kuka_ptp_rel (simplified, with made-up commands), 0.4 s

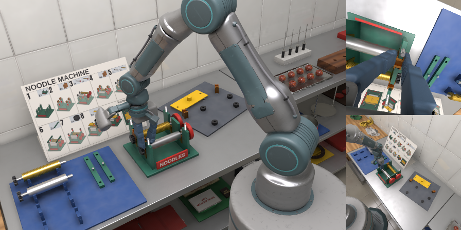R joints -15 30 112 0 39 26, 510 127 111, -2 0 -100, 20 98 0, 16. Torso joints 233. Base. Camera -326 705 928, 62 -54 -57, -68 -73 -5

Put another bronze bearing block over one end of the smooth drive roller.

PTP_REL {A1 0.00, A2 0.44, A3 -0.06, A4 -0.01, A5 -0.35, A6 0.00}
GRIP(0.0)
